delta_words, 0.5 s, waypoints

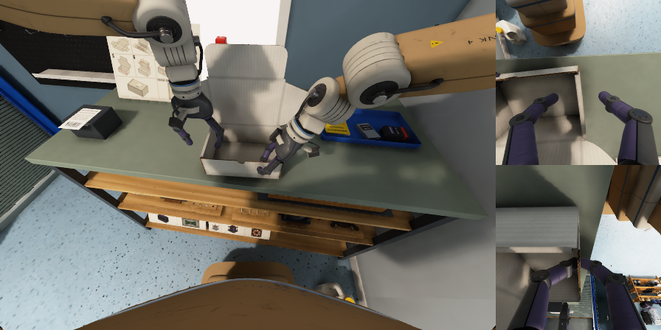R 37 372 288, -47 88 7, -14 0 -99, 0, tips 0 -6 145, 0 7 146. L -126 327 337, 0 100 1, -99 0 15, 63, tips 0 40 146, 0 -39 146. Base. Head 0 52. Camera 434, 0 79 62, 100 0 0

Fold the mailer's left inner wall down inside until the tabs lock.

R down 1 tipaway 0t500522487i500463474 L up 8 away 10 cw 20 open 1t500500500i500500499 B500500500
